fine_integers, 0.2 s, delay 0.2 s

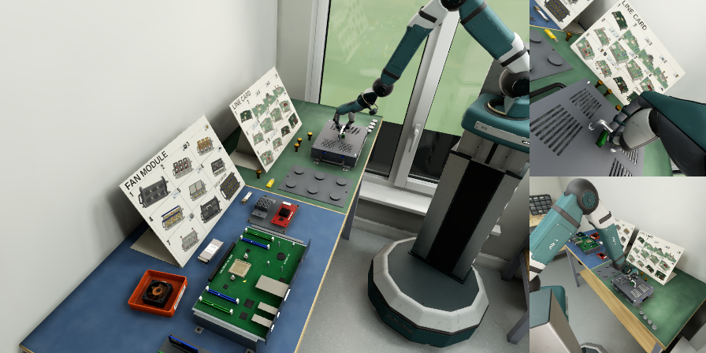R 229 -500 90, -4 -6 -100, 36 -93 4, 5, tips 15 37 124, 21 57 125, 3 57 125. Base. Camera 1377 136 832, -57 -54 -62, -69 73 0
22879,-49960,8979,30373,5711,-724,453,1465,3710,12429,2067,5660,12545,341,5667,12516,0,0,0

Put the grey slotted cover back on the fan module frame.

22673,-49873,8862,30361,5641,-773,0,1635,5631,11721,2008,4392,12053,417,5044,12231,3,-1,3
